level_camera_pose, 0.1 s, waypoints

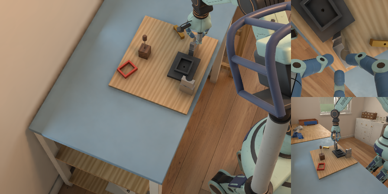R 178 1487 1032, 0 100 -1, -3 1 100, 24, tips 0 -19 146, 17 10 146, -18 10 147. Base. Camera 2392, -2 89 46, 100 2 0
R545872508500600499497501600024t500500500i500500500m500500500 B500500500

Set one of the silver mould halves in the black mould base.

R545875508500600499497501600024i500500501 B499500500
